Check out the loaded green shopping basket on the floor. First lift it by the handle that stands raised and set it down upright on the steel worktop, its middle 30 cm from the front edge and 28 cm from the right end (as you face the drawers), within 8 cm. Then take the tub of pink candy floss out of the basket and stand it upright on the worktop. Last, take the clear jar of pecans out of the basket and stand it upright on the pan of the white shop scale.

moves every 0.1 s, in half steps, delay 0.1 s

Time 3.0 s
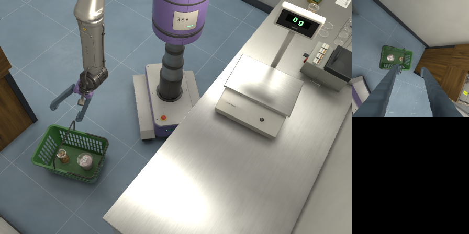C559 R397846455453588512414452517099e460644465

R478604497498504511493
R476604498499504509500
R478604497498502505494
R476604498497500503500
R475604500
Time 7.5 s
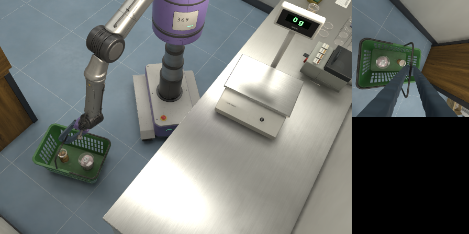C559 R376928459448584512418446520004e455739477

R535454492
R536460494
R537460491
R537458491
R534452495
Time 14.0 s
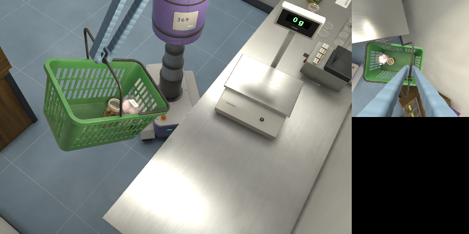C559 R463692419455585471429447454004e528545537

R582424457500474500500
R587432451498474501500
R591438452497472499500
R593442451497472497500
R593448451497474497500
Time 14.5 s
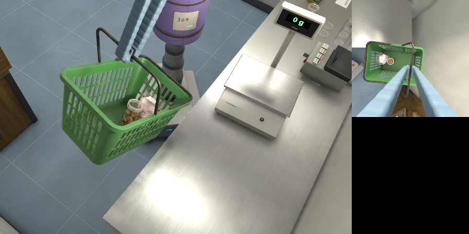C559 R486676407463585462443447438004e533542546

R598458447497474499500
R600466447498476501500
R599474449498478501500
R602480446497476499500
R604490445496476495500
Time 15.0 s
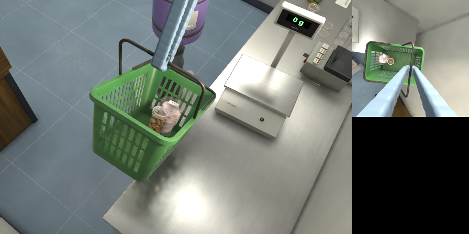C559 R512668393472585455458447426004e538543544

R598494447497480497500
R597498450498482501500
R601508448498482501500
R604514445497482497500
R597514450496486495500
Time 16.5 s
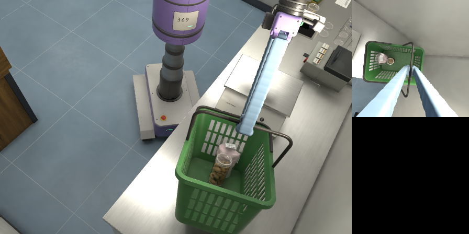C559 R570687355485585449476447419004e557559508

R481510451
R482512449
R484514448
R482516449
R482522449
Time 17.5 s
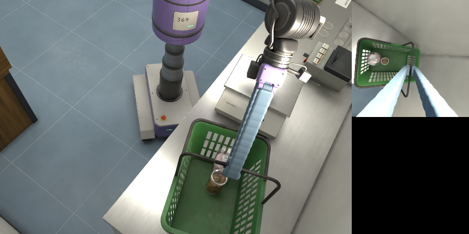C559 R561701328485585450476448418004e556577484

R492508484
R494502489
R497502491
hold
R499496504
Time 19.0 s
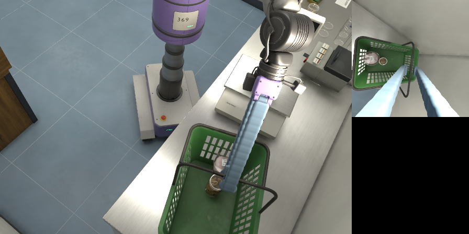C559 R560705323485584448476446419043e556581479

hold
R501494502
R501490504
R502478512
R507460525
R515442550501502497500
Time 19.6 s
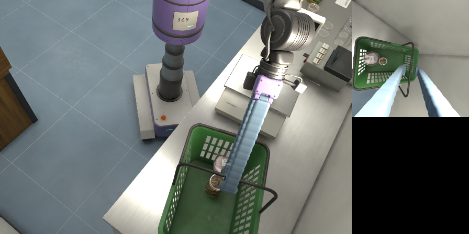C559 R560703324485584448476446419045e556580480

R522440569503508497500
R525456572506520494500
R524478564507528489500
R519500549507530489500
R514514540509528490505
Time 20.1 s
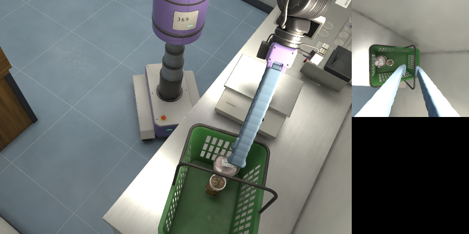C559 R566692339483586452464449422045e558571491

R511524532509528490500
R511534526509530489507
R509540520508534487500
R508540518508536487507
R507544514508534487500
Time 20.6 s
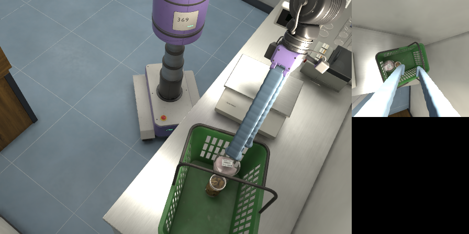C559 R569700347480591463438459433057e562575487

R504544511508534487508
R504540511508536487500
R504540511508536487508
R505540509506534487500
R505542509506534487509
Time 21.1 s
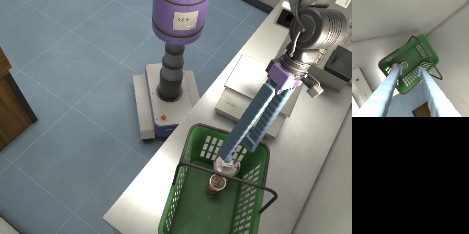C559 R570712350481595477415472455080e564586477

R504542511508536487500
R504542511508536487510
R506542513506534487500
R508542516506534485510
R508544518506536485500
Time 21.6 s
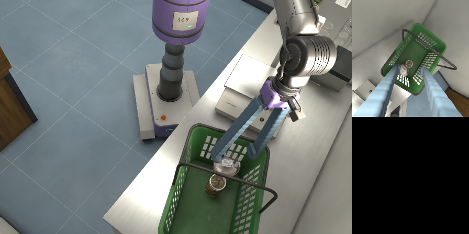C559 R572725352487598489402485484099e562596468

R507550519508536487510
R511554520508534487500
R515558525508532487511
R512566530504526488500
R512570528504520492500
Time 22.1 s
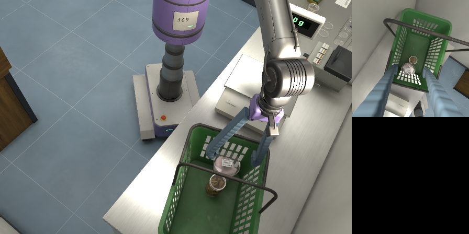C559 R575739357496600498401497516131e559603462

R510556524
R507536514499502498500
R503516509
R500502506
hold
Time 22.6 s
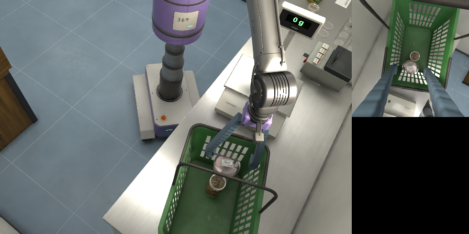C559 R577753362500600500403500525130e559605461

hold
hold
hold
hold
R499516503
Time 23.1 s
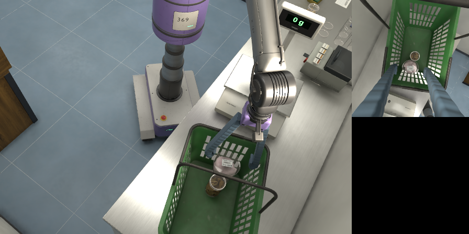C559 R577753362500600500403500525130e559605461

R497534503500500500496
R496556501
R497564499500500500494
R499558503
R501540502
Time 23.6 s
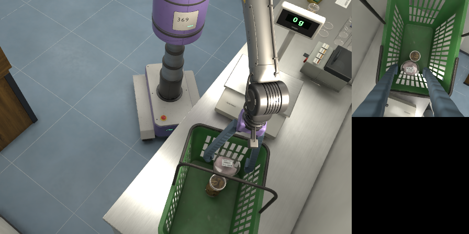C559 R576764362500600500403500525124e559610457

R499518504
R499506503
R500500500
hold
R501496502500500500476
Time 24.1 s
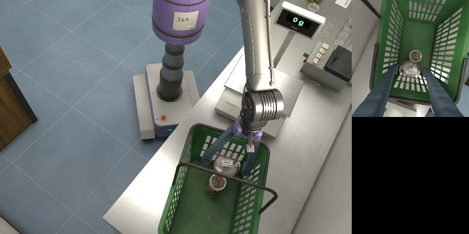C559 R577771362500600500403500525124e559613456

R499496504
hold
hold
R501492502
R501480502
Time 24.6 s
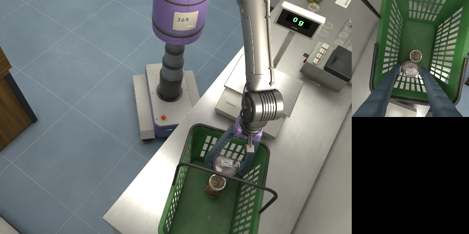C559 R577771362500600500403500525101e559613456

R501462502
R503436501
R504416501
R510400499
R516392497
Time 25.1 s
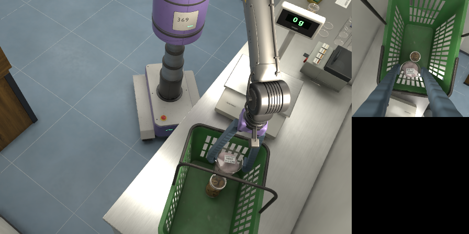C559 R577759361500600500403500525101e559608459

R519390493
R523392494
R528392495
R530392496
R532400500
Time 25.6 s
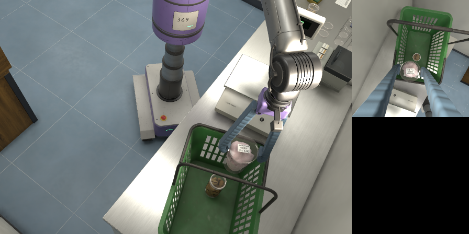C559 R583731360500600500403500525101e561601464

R530410500
R524430502
R517452507
R508476506
R501490504
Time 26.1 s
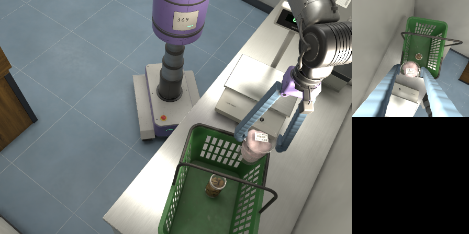C559 R590710360500600500403500525101e565600465

hold
R499496503
hold
hold
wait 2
R499494504
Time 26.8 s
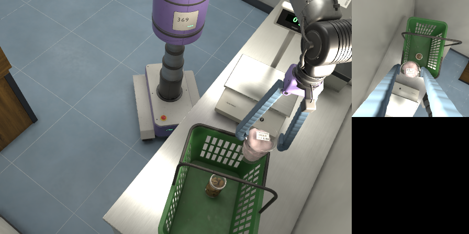C559 R590710360500600500403500525101e565600465

hold
hold
hold
hold
R499484515
R500470532
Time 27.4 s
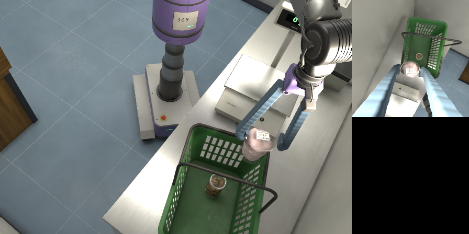C559 R590709360500600500403500525101e565600465

R504460562
R507462588
R509476605
R508498609
R506530604
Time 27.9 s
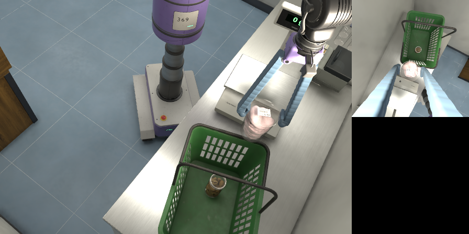C559 R592703380500600499403500525101e563580482

R502556590
R493580566
R488596544
R486606526
R484608514
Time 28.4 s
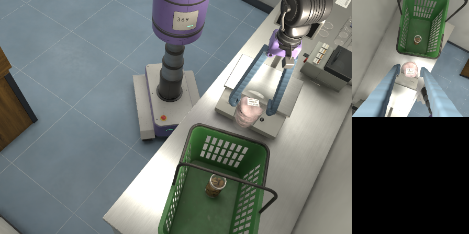C559 R591723398500600499403500525101e563570494

R482608510
R481608507
R482608504
R484604503
R488596502
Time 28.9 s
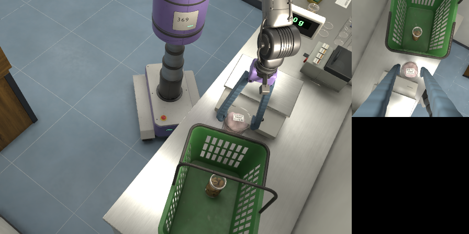C559 R586753400500600501403500525101e563579483

R492584503
R496560501
R498536501
R499516503
R499506503
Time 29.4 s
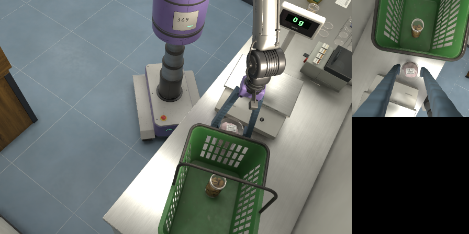C559 R585772400500600501403500525101e565589474

hold
hold
hold
R501496502500500500523
hold
hold
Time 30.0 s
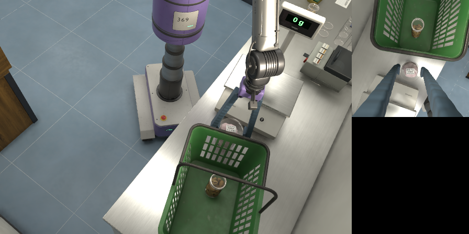C559 R585772400500600500403500525110e565589474

hold
R499488503
R499472503
R499446503
R496420499
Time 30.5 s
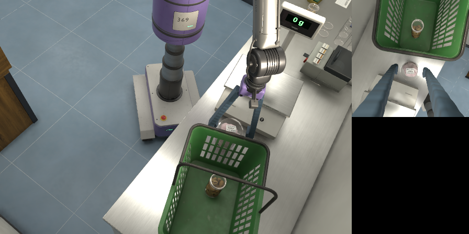C559 R585769400500600500403500525124e565588475

R492404496
R490394489500500500500
R485394480498500501497
R479398469
R475414452500498500494
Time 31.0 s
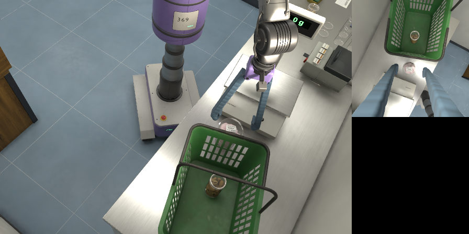C559 R582743396500600499403500525121e561577485

R473436429500498500500
R474468412498498501493
R472498402
R474524401496498501493
R477544402494498502500
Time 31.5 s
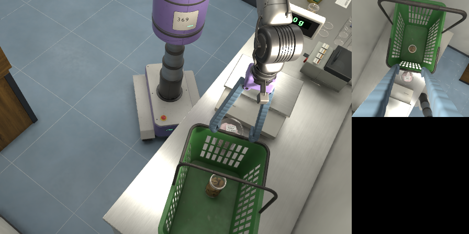C559 R575733375500600499403500523104e556584477

R478556410494498502493
R478566419
R481574426494500500497
R484574436
R487560450
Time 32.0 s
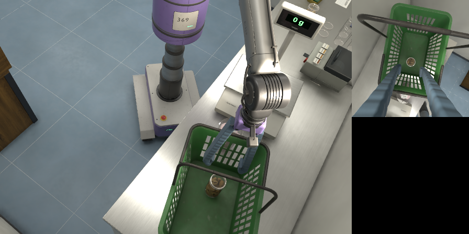C559 R569750352499600498402500522092e555607459

R490542463
R495522479
R497508492
R499500498
hold
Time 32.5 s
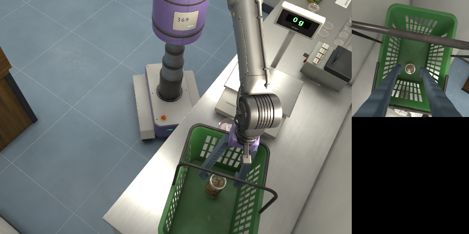C559 R568759345499600496402500522092e554620452

hold
hold
hold
R499508504
R499524504
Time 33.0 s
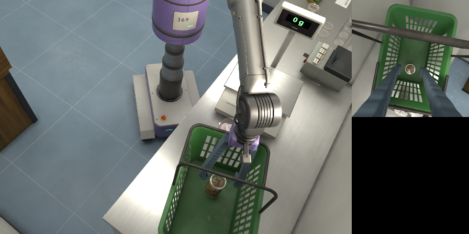C559 R568759345499600496402500522092e554619452

R499544504
R501556504500500500497
R501562504
R501558502498500501497
R498558501
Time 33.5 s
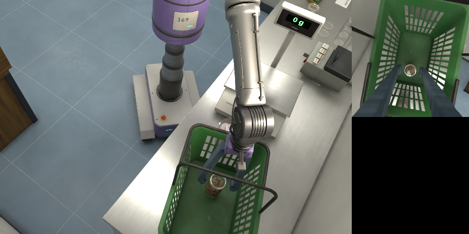C559 R568773346499600496402500522087e555625450

R498556501
R500544500
R499526503
R501510502
R499504503
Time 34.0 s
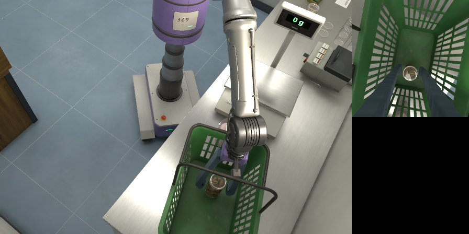C559 R568785345499600496402500522087e555631447

hold
hold
hold
R501496502500500500466
hold
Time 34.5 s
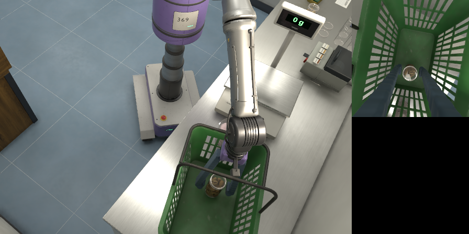C559 R568786346499600496402500522087e555632447

hold
hold
hold
hold
R499486503
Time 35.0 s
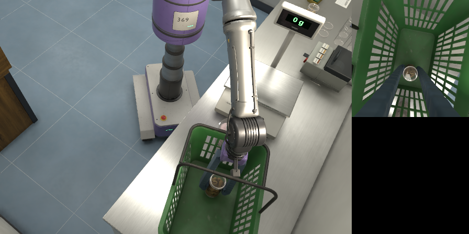C559 R568786345499600496402500522056e555632447

R499470503
R501444504
R504416505
R508396510
R512388515
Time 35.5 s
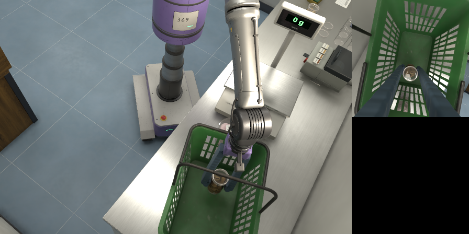C559 R568773346499600495402500522056e555626449

R515386520
R517386526
R520388533
R526390538
R530398545502498499500
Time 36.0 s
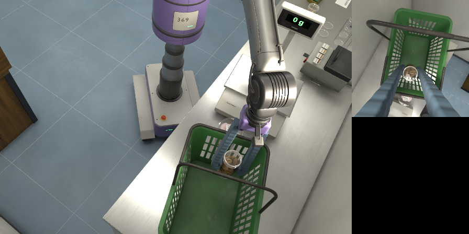C559 R573744352499600495402500522056e557607459

R532406550502496499500
R530426549502494499500
R523448541
R515472526503496501500
hold
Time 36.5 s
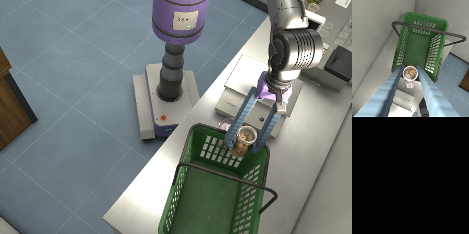C559 R580725363499600494402500519056e559591471

R501496504
hold
hold
hold
hold
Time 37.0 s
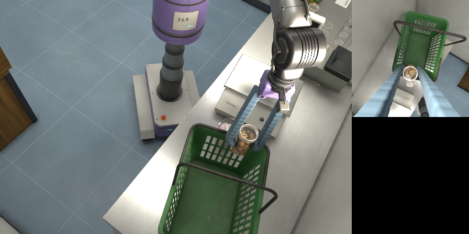C559 R581724364499600496402500518056e560591472

hold
hold
hold
hold
hold
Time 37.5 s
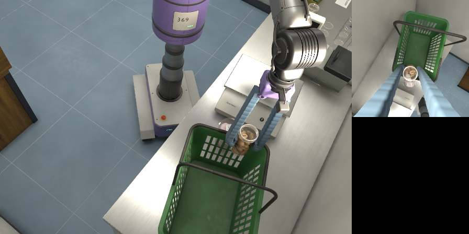C559 R581725364499600496402500518056e560591471

hold
hold
hold
hold
hold
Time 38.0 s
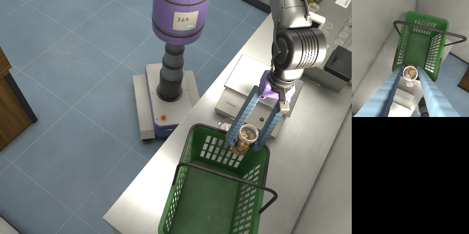C559 R581725364499600496402500518056e560591471

hold
hold
hold
hold
hold
